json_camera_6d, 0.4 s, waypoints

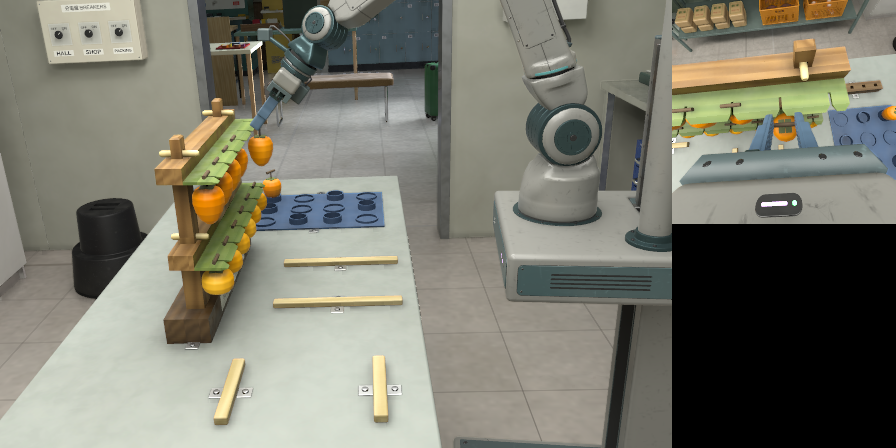R -154 -207 1329, -60 74 32, 5 -36 93, 30. Base. Camera 581, -5 -93 -36
{"arm": {"position": [-0.154, -0.207, 1.329], "rotation": [-0.800, -0.572, -0.179, 0.050, -0.362, 0.931], "gripper": 0.030}, "base": [0.000, 0.000, 0.000]}

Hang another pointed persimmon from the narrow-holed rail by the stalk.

{"arm": {"position": [-0.161, -0.207, 1.324], "rotation": [-0.799, -0.573, -0.184, 0.044, -0.360, 0.932], "gripper": 0.029}, "base": [0.000, 0.000, 0.000]}
